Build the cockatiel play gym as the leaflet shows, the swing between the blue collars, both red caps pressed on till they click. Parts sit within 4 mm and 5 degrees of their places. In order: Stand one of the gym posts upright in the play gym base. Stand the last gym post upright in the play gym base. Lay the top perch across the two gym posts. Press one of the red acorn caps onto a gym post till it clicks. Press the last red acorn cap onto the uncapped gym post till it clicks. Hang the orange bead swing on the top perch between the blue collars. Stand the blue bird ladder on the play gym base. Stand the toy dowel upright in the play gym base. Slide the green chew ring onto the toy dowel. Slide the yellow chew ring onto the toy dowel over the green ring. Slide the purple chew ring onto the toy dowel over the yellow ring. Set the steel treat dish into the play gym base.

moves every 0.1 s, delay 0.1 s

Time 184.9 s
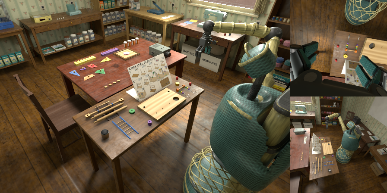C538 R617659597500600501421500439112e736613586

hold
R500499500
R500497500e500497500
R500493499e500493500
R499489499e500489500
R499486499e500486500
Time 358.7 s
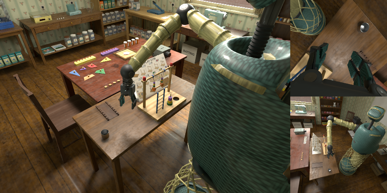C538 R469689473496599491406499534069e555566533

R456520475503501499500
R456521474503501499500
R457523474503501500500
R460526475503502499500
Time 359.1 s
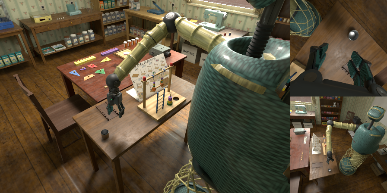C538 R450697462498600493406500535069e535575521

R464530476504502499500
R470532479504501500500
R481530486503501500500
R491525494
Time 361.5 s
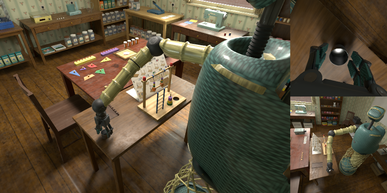C538 R432729450500600500407500538069e515600500

hold
R500500500500500500460
R500500500500500500460
R500499500500500500460
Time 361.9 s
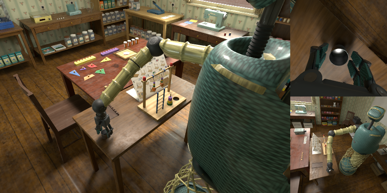C538 R432729450500600500407500538063e515601500

R500500500500500500490
R500500500500500500490
R500500500500500500490
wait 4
R501488500
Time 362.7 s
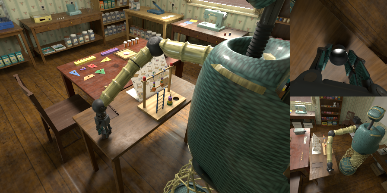C538 R432729450500600500407500538048e515601500

R502474501
R506461505500499500500
R512455509500498499500
R519453515
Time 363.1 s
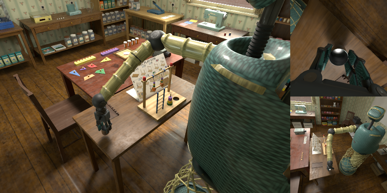C538 R434717451499600500407499537048e517593503

R525457518499498499500
R529461522e528465525
R532464524499498498500
R535467526
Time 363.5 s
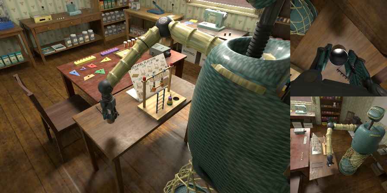C538 R445699460499600500406500534048e527577513

R538470527500499499500
R539472528500498499500
R540474527499498498500
R541476528
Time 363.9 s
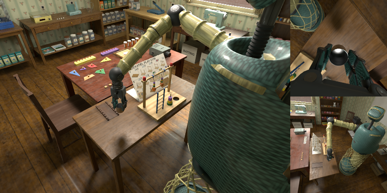C538 R461686471500600499405500532048e543565524

R542478528499499499500
R543479528499498499500
R544481528
R544482527500499498500
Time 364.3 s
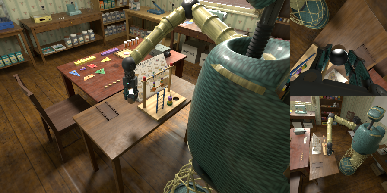C538 R479677483500600498405501530048e564556534

R545484527
R546485527
R546486527499499499500
R547487527
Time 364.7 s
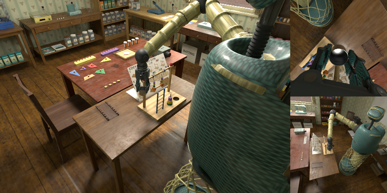C538 R498670494501600498404502529048e586551541

R547488527
R547491527
R547493527500499498500
R547497528
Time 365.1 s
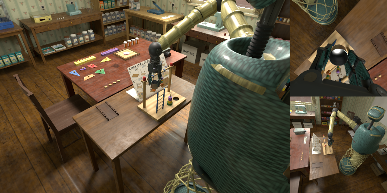C538 R518665506501600497404502528048e612549545

R546502530
R543511531
R539520532
R535528531501499500500e539524500
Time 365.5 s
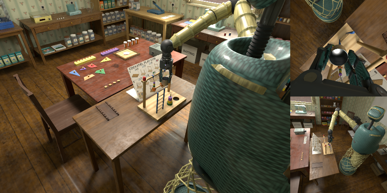C538 R537667519502600496404503527048e636553545

R531533530e533525500
R530537529e527524500
R528538527501500500500
R526540524
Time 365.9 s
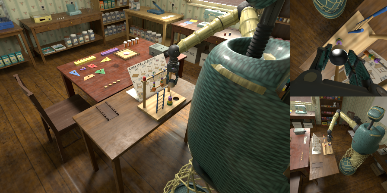C538 R550682531502600497404502527048e651563545

R524542522502500501500
R523545520
R520545517
R514544513
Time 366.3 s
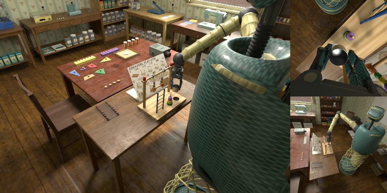C538 R560701541501600498404501527048e657572545

R508540508501499501500e491517505
R504530503e492514504
R502520500501500500500e494510503
R501511499
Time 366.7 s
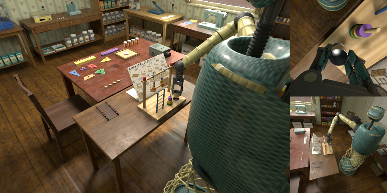C538 R564716544501600499403501526048e654578547

R500506500
R499502500
R498500499
hold
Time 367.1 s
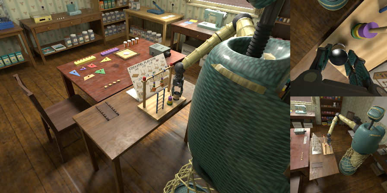C538 R564719544501600499403501526048e652580548

hold
R500500500
R501500500
hold
hold
